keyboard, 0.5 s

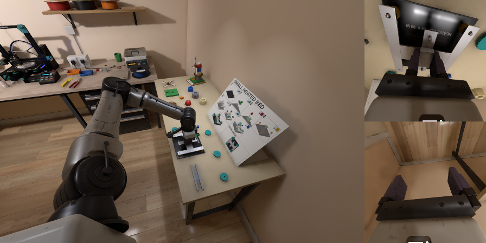R 218 525 -141, 0 100 0, -30 0 95, 94. L 30 618 477, 1 100 -1, -25 1 97, 26. Base. Head 73 45. Camera 1463, 0 70 71, 100 0 0

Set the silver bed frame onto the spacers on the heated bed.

L> d1 f7 x26
